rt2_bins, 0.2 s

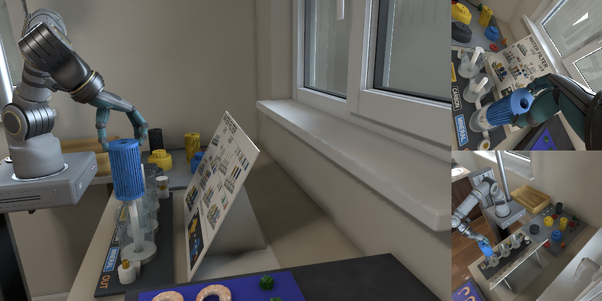R 363 -328 274, 1 -1 -100, 86 50 0, 53, tips 13 6 105, 18 72 105, 3 72 105. Base. Camera 484 -1009 449, 12 95 -29, 99 -14 -5

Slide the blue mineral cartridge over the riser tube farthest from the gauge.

0 128 128 121 128 128 128 133 128 128 128 128 128 128 128 128 128 128 128 128
